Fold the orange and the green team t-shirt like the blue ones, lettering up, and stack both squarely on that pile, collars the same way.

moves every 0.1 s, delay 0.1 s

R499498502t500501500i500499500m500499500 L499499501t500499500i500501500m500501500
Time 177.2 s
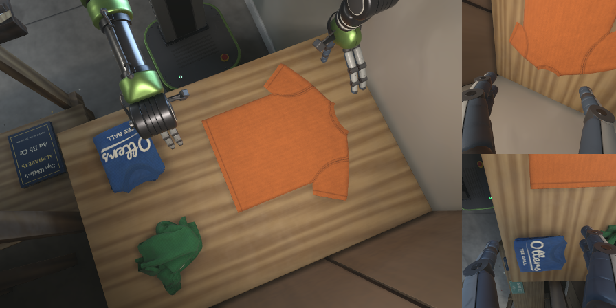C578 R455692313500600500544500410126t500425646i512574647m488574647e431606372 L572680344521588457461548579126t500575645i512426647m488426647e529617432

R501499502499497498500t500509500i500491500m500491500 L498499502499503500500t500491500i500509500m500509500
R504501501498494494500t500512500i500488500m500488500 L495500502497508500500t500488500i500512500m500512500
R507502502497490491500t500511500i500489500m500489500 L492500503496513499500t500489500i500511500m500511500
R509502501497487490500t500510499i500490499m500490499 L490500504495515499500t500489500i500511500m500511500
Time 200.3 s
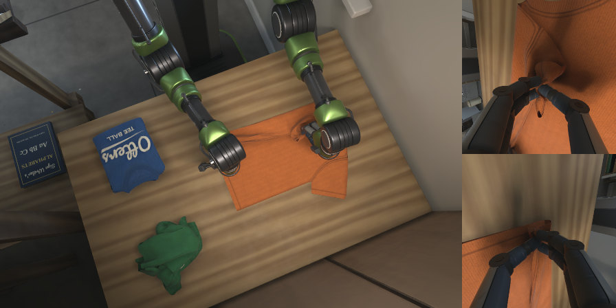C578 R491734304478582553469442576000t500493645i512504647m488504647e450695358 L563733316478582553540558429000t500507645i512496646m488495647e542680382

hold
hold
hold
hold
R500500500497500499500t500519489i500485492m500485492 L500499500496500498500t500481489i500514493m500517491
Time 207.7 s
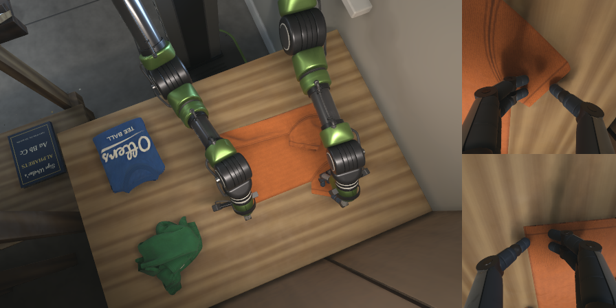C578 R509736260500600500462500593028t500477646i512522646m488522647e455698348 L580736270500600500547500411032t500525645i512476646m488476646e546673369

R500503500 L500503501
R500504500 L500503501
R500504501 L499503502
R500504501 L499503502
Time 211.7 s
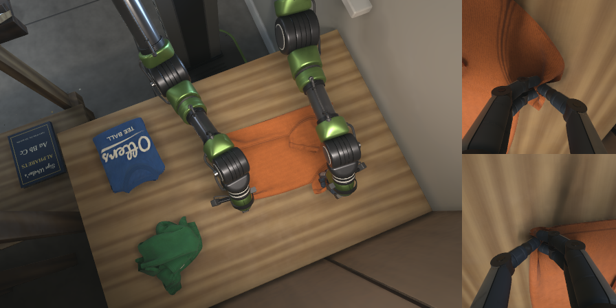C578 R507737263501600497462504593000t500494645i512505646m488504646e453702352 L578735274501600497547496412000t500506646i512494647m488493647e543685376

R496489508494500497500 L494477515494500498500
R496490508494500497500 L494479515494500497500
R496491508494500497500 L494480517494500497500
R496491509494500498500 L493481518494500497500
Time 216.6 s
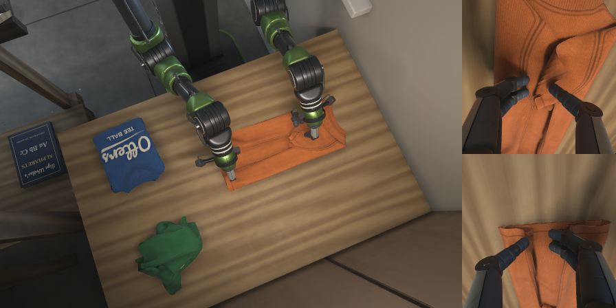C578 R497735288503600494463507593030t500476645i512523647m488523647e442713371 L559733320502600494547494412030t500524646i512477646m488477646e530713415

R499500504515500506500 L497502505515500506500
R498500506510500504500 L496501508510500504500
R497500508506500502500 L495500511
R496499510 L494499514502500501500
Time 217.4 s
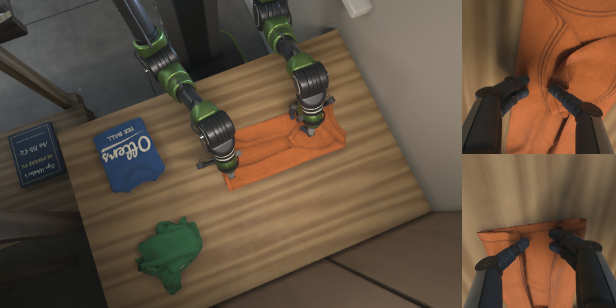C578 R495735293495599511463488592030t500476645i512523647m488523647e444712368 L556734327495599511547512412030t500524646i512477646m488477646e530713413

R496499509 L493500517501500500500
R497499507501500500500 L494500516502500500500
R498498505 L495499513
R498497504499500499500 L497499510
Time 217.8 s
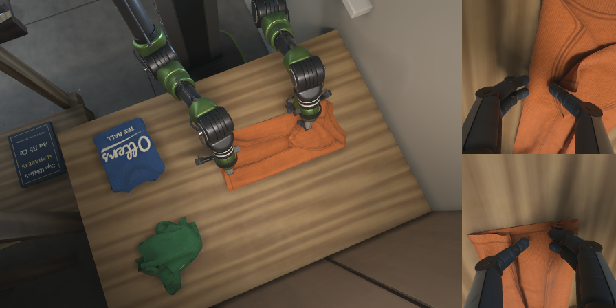C578 R494735296495599512463487592030t500476645i512523647m488523647e444712369 L554734332495599512547513413030t500524646i512477646m488477646e529714417

R499495502496500499500 L499498507500500500500
R498492501495500498500 L502496506497500499500
R498488500494500498500 L505492505495500498500
R498484499494500497500 L508487505493500497500
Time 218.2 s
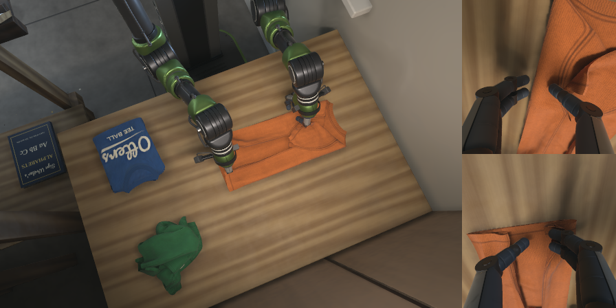C578 R494733296496600508463491592030t500476645i512523647m488523647e443713371 L554734334495599511547512412030t500524646i512477646m488477646e529715419

R498482498494500498500 L512482504492500497500
R498481497494500498500 L514479504492500497500
R498483497495500498500 L514481503493500497500
L509487502
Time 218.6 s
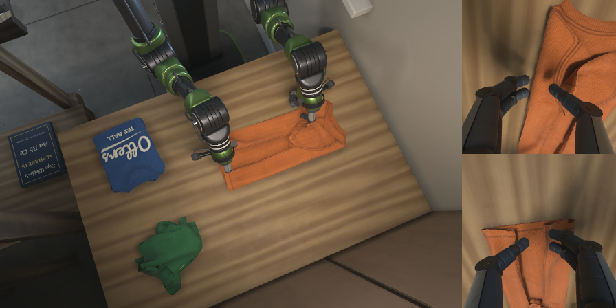C578 R493728295499600502463498593030t500476645i512523647m488523647e442713371 L558728335499600503547503412030t500524646i512477646m488477646e529716421

hold
hold
hold
R503500495500500496500 L515499492497498502500
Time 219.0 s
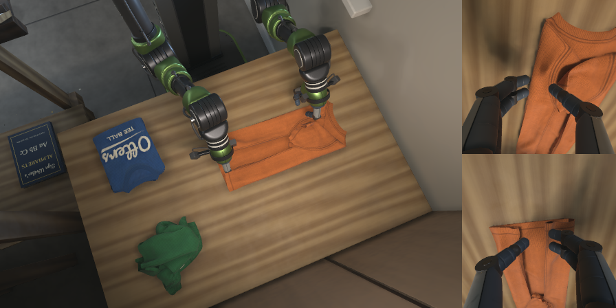C578 R493726294500600500463500593030t500476645i512523647m488523647e442713371 L560726335500600500547500412030t500524646i512477646m488477646e530716421

R505500490499500492500 L529499484494495504500
R507501485499500489500 L540500478492493506500
R507502484499501488500 L542501478491492507500
R506504486499501488500 L539501480491493507500
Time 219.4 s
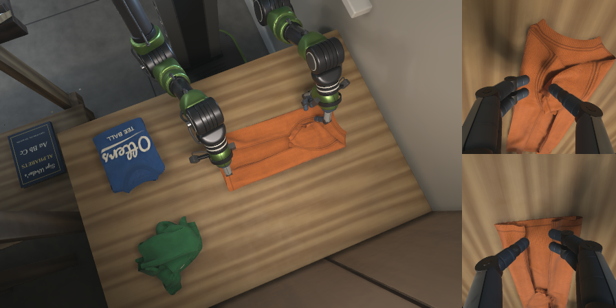C578 R495726291510600499463504593030t500476645i512523647m488523647e441713370 L570726329495600493552497415030t500524646i512477646m488477646e534714418

R505504489499501487500 L535502483490493506500
R503505492499501487500 L529502487490492506500
R502505495499501487500 L523503490490492506500
R500506497499501489500 L519504493492493506500
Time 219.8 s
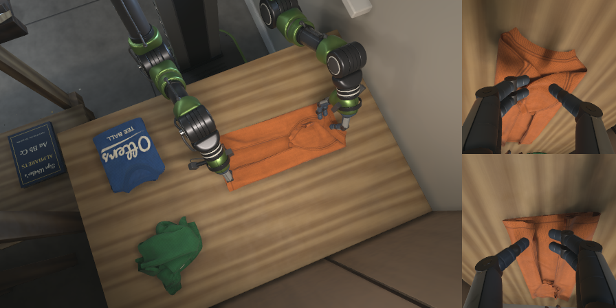C578 R497728287523597499465510593030t500476645i512523647m488523647e438714371 L580727324488598482560492420030t500524646i512477646m488477646e538713416

R500506499499501490500 L515506495493494505500
R499508500499501492500 L512509497494495505500
R499509501499501492500 L510511498495495505500
R499510501498501493500 L508514499495495505500
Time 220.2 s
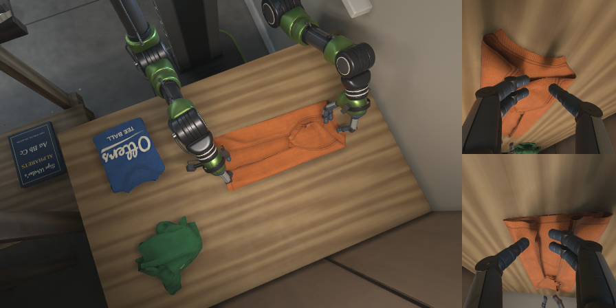C578 R497730287533594497467514593030t500476645i512523647m488523647e435715374 L584730322484595474565491425030t500524646i512477646m488477646e540713417

R498511501499501493500 L505515500496495505500
R499508501499501495500 L503511500
L501506501498498502500
hold
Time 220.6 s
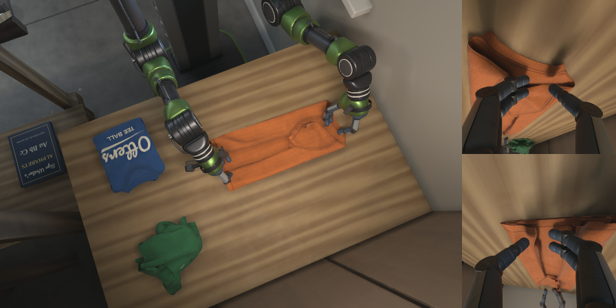C578 R497733287539592496469517594030t500476645i512523647m488523647e433716377 L586734322481593470569491428030t500524646i512477646m488477646e540713419

hold
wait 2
R499500501 L499500500
L499501500
R500501501 L499502500
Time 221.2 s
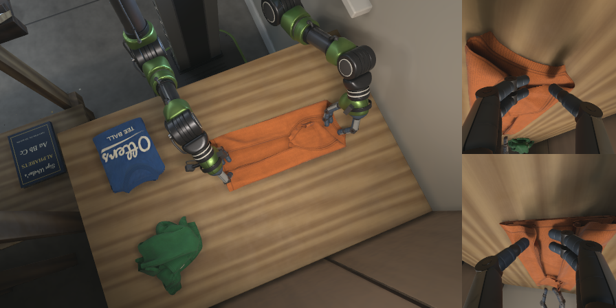C578 R497734287539592496469517594030t500476645i512523647m488523647e433716377 L586734322481593469569491428030t500524646i512477646m488477646e540714419

L499502500
R501501500
R500501500 L499501500
R500501500 L499501500
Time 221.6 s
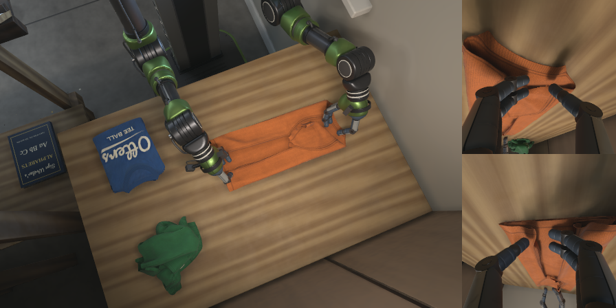C578 R498734287539592496469517594030t500476645i512523647m488523647e433716377 L586735322481593469569491428030t500524646i512477646m488477646e540714419

R500501501 L499502500
R500502501 L499502500
L499502500
R500501501 L499501500
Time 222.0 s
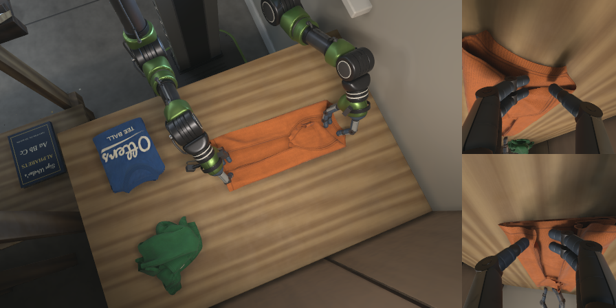C578 R498735287539592496469517594030t500476645i512523647m488523647e433716378 L586736321481593470569491428030t500524646i512477646m488477646e539714420

hold
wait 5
R500500499 L498500502
R501500496 L497500504
R501501493 L494501508
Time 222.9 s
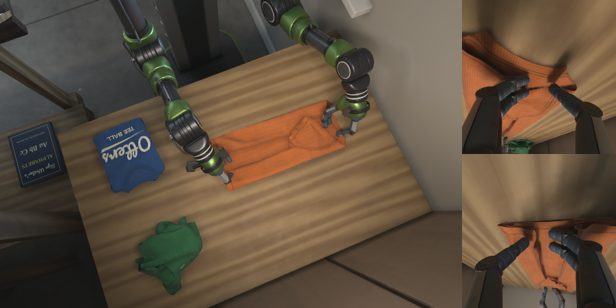C578 R498735287539592496469517594030t500476645i512523647m488523647e433716377 L585736321481593470569491428030t500524646i512477646m488477646e539714420

R502501490 L492501510
R502501487 L489502513
R502501486 L488502514
R503501484 L487503515
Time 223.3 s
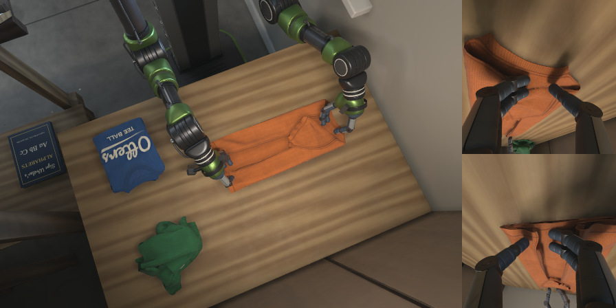C578 R499736283539592496469517594030t500476645i512523646m488523647e435715374 L583736324481593469569491428029t500524646i512479646m488477646e537715423

R503500485 L487503515i500497501
R503499485 L486503515i500496502
R503499485 L485503515i500494502
R504499486 L485503515i500493503
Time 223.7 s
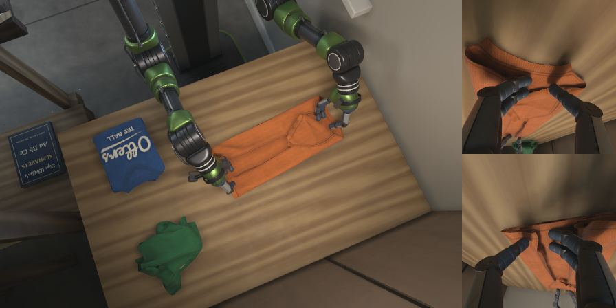C578 R500736278539592496469517594030t500476645i512523646m488523647e436714370 L579737329481593469569490428027t500524646i512482645m488477646e534717428

R505499487 L485503514i500491503
R504499491 L488503510i500489504
Li500488504
L496503503i500487504
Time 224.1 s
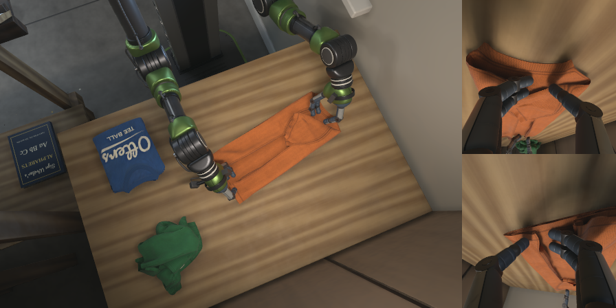C578 R501735274539592496469517594030t500476645i512523646m488523647e438713367 L575737332481593469569490428027t500524646i512483645m488477646e531717431

L498503502i500486504
Li500485504
Ri500500501 Li500484504
R500500500 L497503503i500483504
R502500497 L494503505i500482504
R504501493 L491503508i500482504
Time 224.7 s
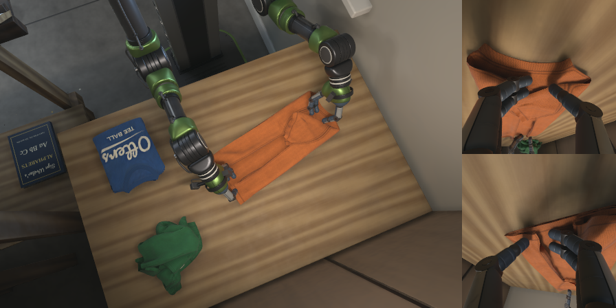C578 R501735274539592496469517594030t500476645i512523647m488523647e438712367 L574737333481593469569490428028t500524646i512480645m488477646e531718432

R505500491 L488503510
R505500490 L486503512i500483504
R505499490 L485504512
R506499489i500500499 L484504513
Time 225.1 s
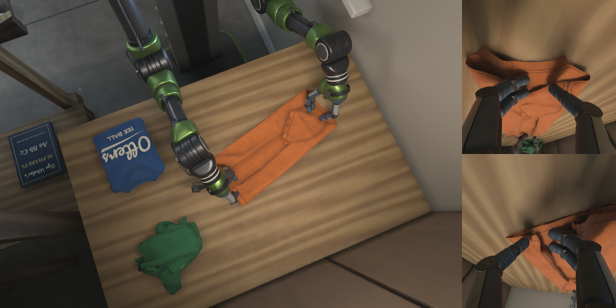C578 R503735271539592496469517594030t500476645i512523647m488523647e439711364 L571736336481593469569490428030t500524646i512477647m488477646e529718435

R507499489 L482504513
R508498489 L481503513i500486503
R508497489 L480503513
R508497489 L480503513
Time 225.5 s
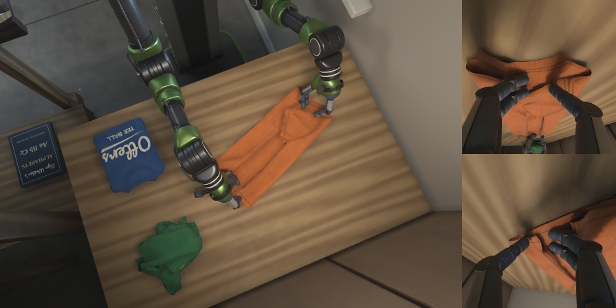C578 R505735267539592496469517594030t500476645i512523646m488523647e441709360 L566736339481593469569490428030t500524646i512476647m488477646e526719439

R509498489 L479502513
R510500489 L478502512i500488503
R512501489 L477502512
R513501489 L476502512i500490502
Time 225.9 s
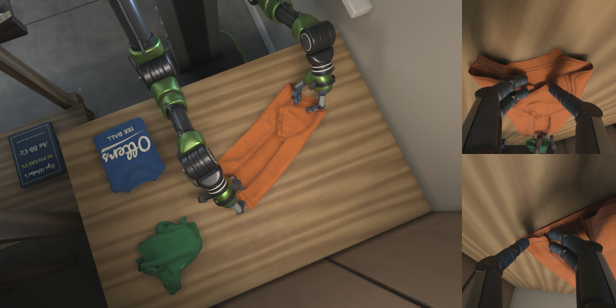C578 R508735263539592496469517594030t500476645i512523646m488523647e444707357 L560736343481593469569490428032t500524646i512473648m488477646e523719444

R513501490 L475502511i500491501
R513500491 L475502511i500493501
R512498491 L474501510
R512496491i500500501 L474501510i500495501
